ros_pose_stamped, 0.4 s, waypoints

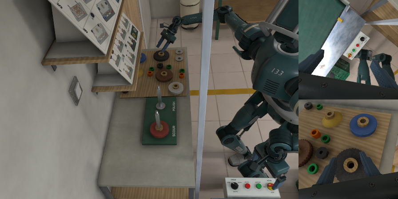R 390 -687 883, 69 12 -71, 16 -99 0, 54. L 349 360 1012, 0 0 -100, 0 -100 0, 110. Base. Camera 781 654 1906, -13 -66 -74, -94 31 -12
right_pose: {position: {x: 0.3899, y: -0.6868, z: 0.8832}, orientation: {x: -0.922, y: -0.074, z: -0.378, w: 0.032}}
right_gripper: {position: 0.0544}
left_pose: {position: {x: 0.3489, y: 0.3605, z: 1.0118}, orientation: {x: -1.000, y: -0.001, z: 0.000, w: 0.000}}
left_gripper: {position: 0.1100}
base: {forward: 0.0000, left: 0.0000, turn_left: 0.000}

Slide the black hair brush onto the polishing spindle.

right_pose: {position: {x: 0.3873, y: -0.6862, z: 0.8484}, orientation: {x: -0.923, y: -0.062, z: -0.378, w: 0.027}}
left_pose: {position: {x: 0.3489, y: 0.3606, z: 1.0118}, orientation: {x: -1.000, y: -0.001, z: 0.000, w: 0.000}}
base: {forward: 0.0000, left: -0.0001, turn_left: 0.000}
